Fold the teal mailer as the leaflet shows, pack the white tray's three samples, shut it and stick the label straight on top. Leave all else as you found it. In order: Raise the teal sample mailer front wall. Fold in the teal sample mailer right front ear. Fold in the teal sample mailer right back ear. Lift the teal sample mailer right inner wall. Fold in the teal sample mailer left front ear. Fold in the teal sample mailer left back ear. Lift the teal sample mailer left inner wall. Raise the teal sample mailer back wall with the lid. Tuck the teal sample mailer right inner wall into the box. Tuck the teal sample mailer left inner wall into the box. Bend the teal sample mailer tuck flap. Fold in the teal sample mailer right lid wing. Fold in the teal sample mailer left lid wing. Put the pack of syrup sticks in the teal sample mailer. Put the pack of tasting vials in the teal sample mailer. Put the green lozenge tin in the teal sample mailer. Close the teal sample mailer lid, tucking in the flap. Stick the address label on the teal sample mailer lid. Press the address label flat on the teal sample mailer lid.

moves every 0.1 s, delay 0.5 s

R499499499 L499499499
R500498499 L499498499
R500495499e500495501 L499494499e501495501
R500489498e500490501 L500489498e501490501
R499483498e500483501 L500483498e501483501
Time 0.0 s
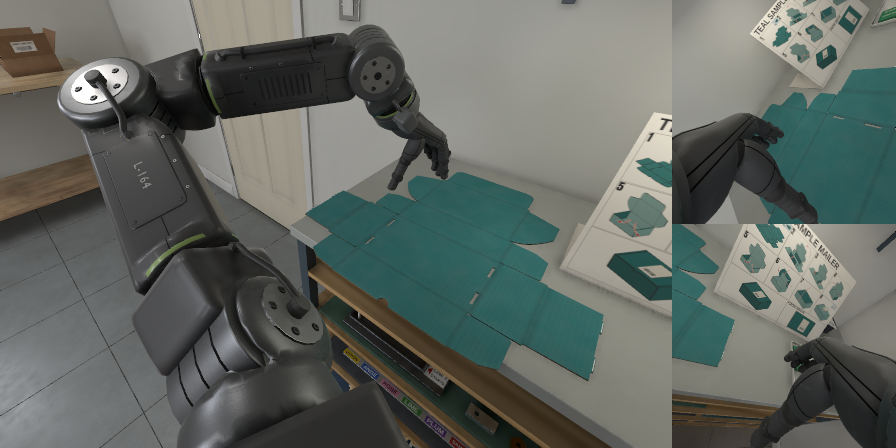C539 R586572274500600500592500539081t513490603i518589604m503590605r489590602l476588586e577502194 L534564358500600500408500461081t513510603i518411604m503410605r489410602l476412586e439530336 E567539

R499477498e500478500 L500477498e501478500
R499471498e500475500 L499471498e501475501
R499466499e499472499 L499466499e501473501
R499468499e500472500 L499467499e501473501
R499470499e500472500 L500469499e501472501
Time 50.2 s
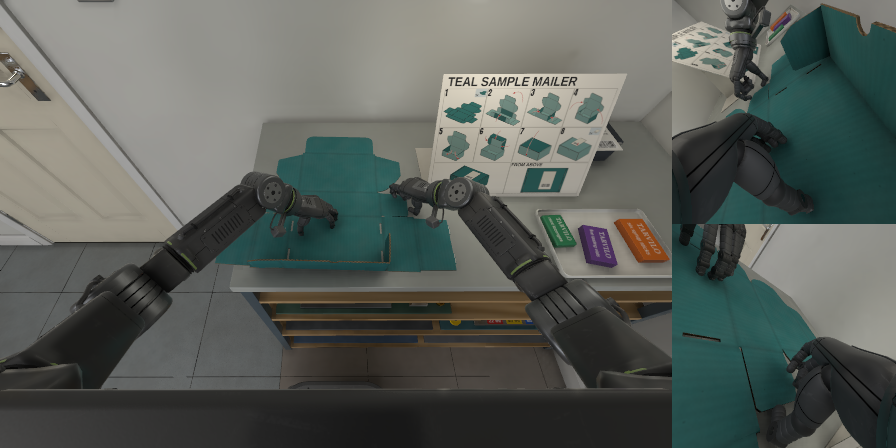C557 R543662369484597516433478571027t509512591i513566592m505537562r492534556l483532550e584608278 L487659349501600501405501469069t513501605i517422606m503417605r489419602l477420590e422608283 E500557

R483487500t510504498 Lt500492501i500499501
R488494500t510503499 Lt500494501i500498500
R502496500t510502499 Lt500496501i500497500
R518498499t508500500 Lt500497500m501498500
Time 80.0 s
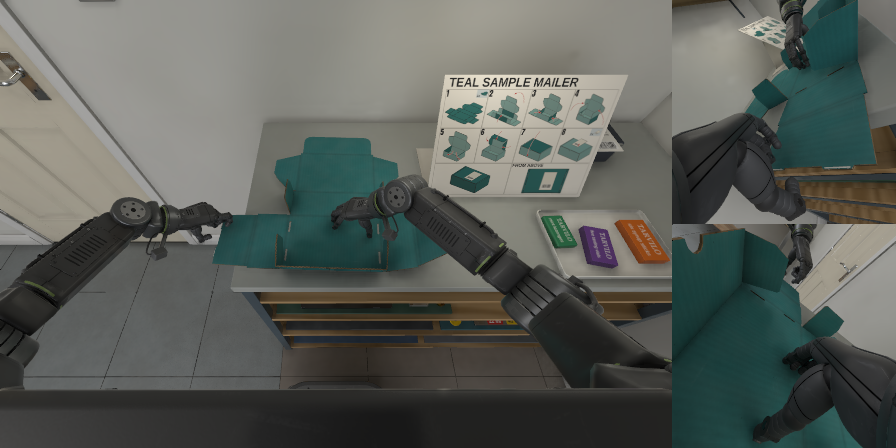C557 R509660348498600501405498532078t512495604i518585606m503585605r490586602l477584588e577608284 L426661347519597512419523447026t513487590i513435592m505463562r492466556l482467551e391596263 E500557

Rm499502501 L503505501
L505510501
L509510501
L512506500
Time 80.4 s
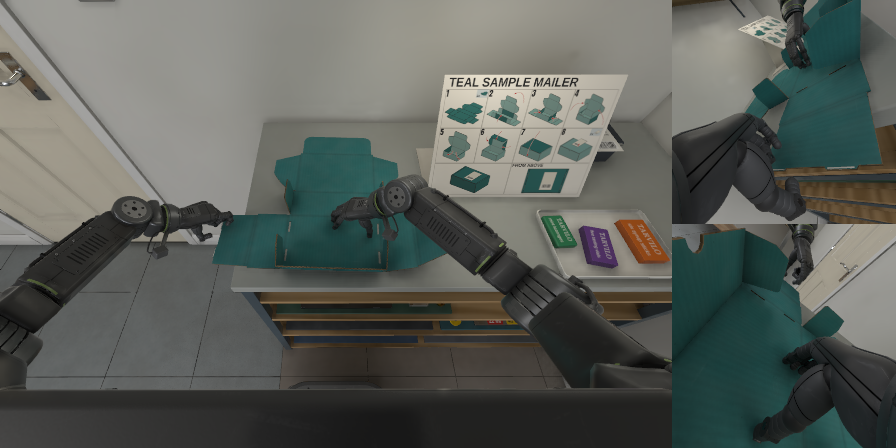C557 R510660348498600501405498532078t513495604i518585606m503585605r490586602l477584588e577608284 L426661347519597512419523446026t513487590i513435592m505463562r492466556l482467551e391597264 E500557

L513502500
L511499500e499498502
Rm498502502 L507496500
L505491500
L505484500t502499500
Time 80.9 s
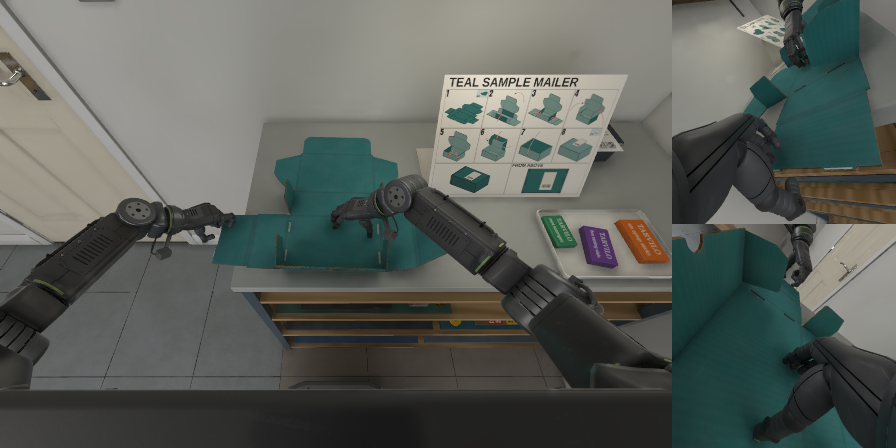C557 R510660348499600501405498532078t513495604i518585606m503586605r490586602l477584588e577608284 L427663348519597512419523446026t513487590i513435592m505463562r492466556l482467551e392598264 E500557

L507479500
L511474500t503498500
L516473500
Rm499503501 L520474500t503497499
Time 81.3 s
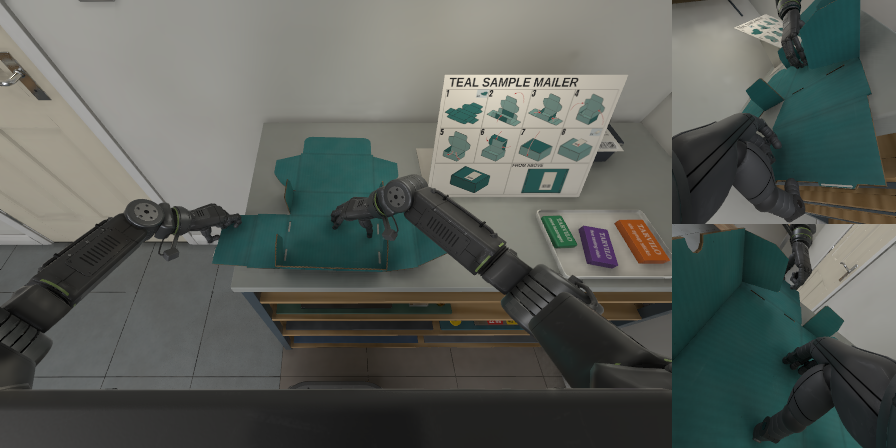C557 R510660348498600501405498532078t513495604i518585606m503585605r490586602l477584588e577608284 L431663347519597512419522447026t512488591i513435592m505463562r492466556l482467551e392597265 E500557

L523477500t504497499
Rm499504501 L524482500t505496499
L523487500
L518494500t505496499
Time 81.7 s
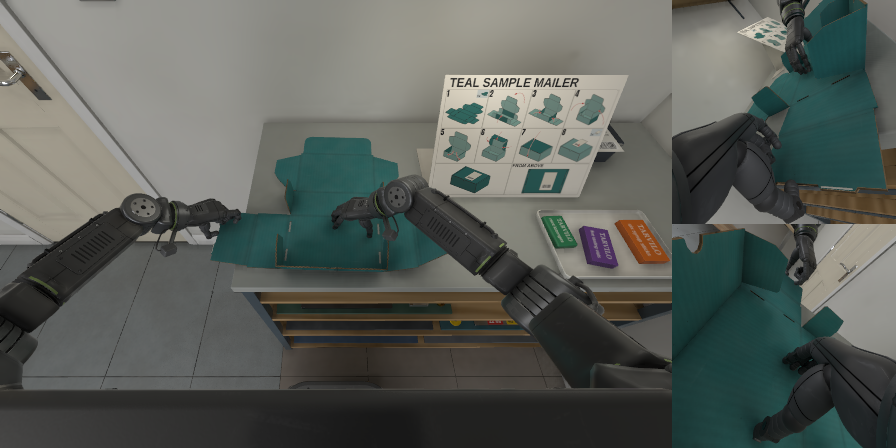C557 R510660348498600501405498532077t513495604i518585606m503584605r490586602l477584588e577608283 L432656347519597512419522447027t511488591i513435592m505463562r492466556l482467551e389594264 E500557

Rm499504501 L509499501t505497500
Rm499504501 L485498501
L464502501t501499500
L455516502
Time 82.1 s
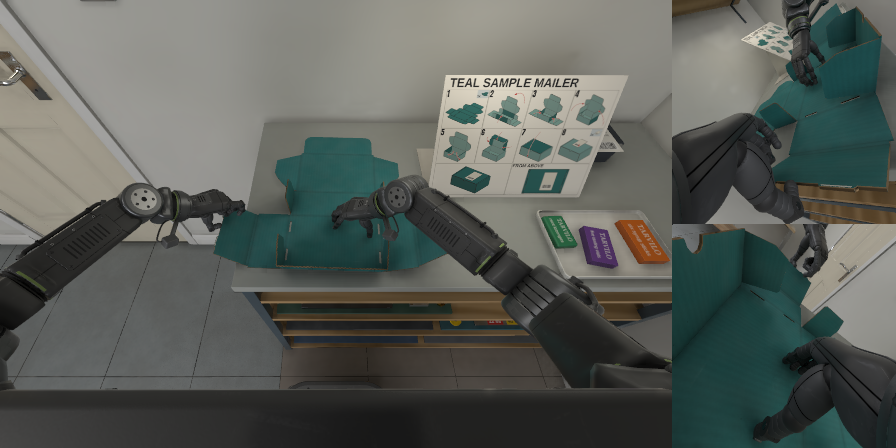C557 R510660348498600502405498532077t513495604i518585606m503584605r490586602l477584588e578608284 L437649348518598512418522447027t511488591i513435592m505463562r492466556l482467551e388591265 E500557

L459533502t499500500
L476542501500500499500t499501500
L492542500501500499500t498502501e516519505
L500530500t498502501
